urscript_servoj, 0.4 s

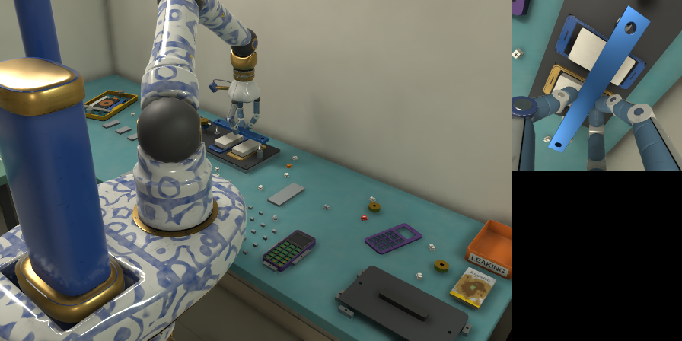R joints -46 57 -30 76 31 54 10, 564 264 885, 1 0 -100, 100 -2 1, 15, tips 0 -34 146, 7 3 146, -5 2 146. Torso joints 580. Base. Camera -438 -591 1516, 67 54 -51, 64 -77 2
servoj([-0.7955, 1.0009, -0.5289, 1.3229, 0.5369, 0.9477, 0.1783])
rq_move(228)
set_thumb([0.000, -0.034, 0.146])
set_index([0.007, 0.003, 0.146])
set_middle([-0.005, 0.002, 0.146])
set_torso([0.580])
set_base([0.000, 0.000, 0.0000])

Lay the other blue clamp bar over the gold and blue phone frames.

servoj([-0.8009, 1.0199, -0.5193, 1.3077, 0.5432, 0.9380, 0.1916])
rq_move(255)
set_thumb([0.000, -0.027, 0.145])
set_index([-0.002, -0.001, 0.141])
set_middle([0.004, -0.002, 0.140])
set_base([0.000, 0.000, 0.0001])
